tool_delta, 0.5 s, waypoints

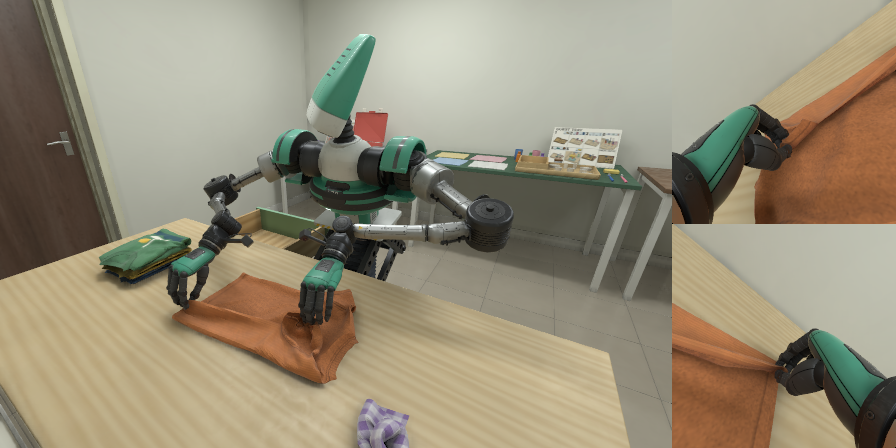R -370 470 635, -17 94 -30, -47 -34 -82, 0, tips 16 41 123, 22 55 125, 4 53 124, -12 49 121, -27 51 109. L -61 462 569, -14 94 -31, 39 34 86, 0, tips 15 -43 122, 21 -56 126, 4 -55 125, -13 -50 121, -28 -52 110. Base. Camera 1286, 0 38 92, 100 1 0

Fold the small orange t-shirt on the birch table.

R500497500497499500500t501512495i498492497m500497498r500500500l500500500 L501502501502500500501t502490496i499510496m499503499r500500500l500500500 B500500500
